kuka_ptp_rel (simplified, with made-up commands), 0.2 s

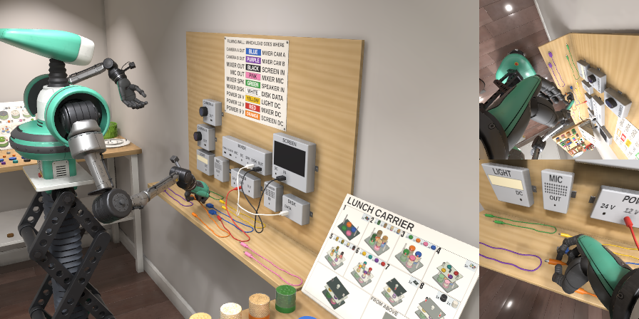R joints 4 29 -23 107 32 -50 39, 465 -101 42, 3 52 -86, 100 -4 1, 0, tips 17 35 106, 22 56 108, 7 44 63, -10 42 56, -21 41 51. L joints -21 83 44 120 117 -75 134, 406 253 408, 35 -91 -21, -10 -25 96, 20, tips 15 -29 124, 21 -64 125, 4 -65 125, -12 -65 122, -28 -67 109. Torso joints 389. Base. Camera -347 -1742 737, 51 82 -28, 85 -53 1

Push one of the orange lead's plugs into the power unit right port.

R: PTP_REL {A1 -1.77, A2 -1.59, A3 2.40, A4 1.95, A5 -5.13, A6 -2.80, A7 6.03}
R: GRIP(0.5)
L: PTP_REL {A1 0.01, A2 -0.07, A3 0.04, A4 0.04, A5 -0.03, A6 -0.06, A7 0.02}
L: GRIP(20.3)
